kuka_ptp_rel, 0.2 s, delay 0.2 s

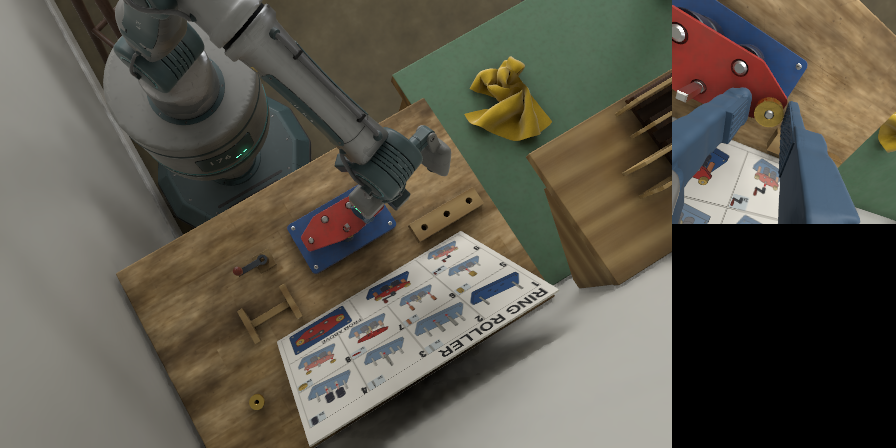R joints -23 16 103 5 59 6, 490 209 94, -1 7 -100, -24 97 7, 34. Torso joints 39. Camera 633 26 1033, -15 9 -98, 52 85 0

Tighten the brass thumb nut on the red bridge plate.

PTP_REL {A1 0.05, A2 0.30, A3 -0.39, A4 -0.76, A5 1.83, A6 -23.64}
